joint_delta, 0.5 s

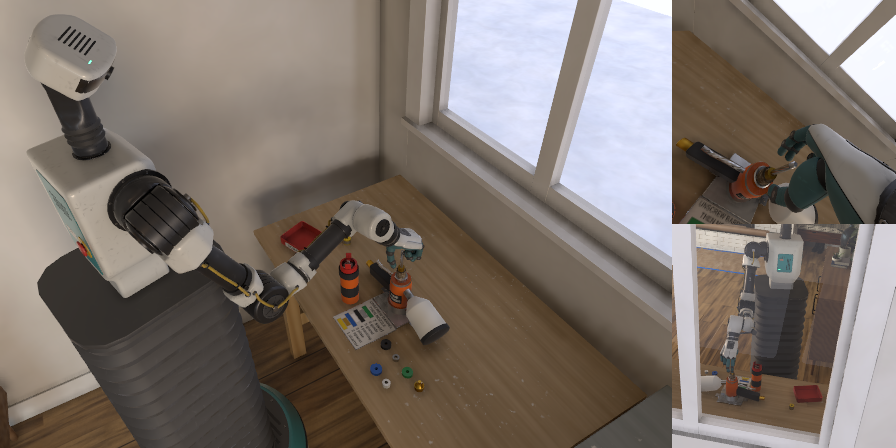R joints 20 5 87 -4 -71 14, 552 -293 198, 0 0 -100, 97 -24 0, 42, tips 15 19 125, 24 76 125, 7 75 125, -10 40 66, -22 39 59. Torso joints 454. Base. Camera -225 -913 1213, 49 56 -66, 72 -69 -5

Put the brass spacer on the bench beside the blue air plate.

R492496461492545510501i500500499r500500500l500500500 B500500500
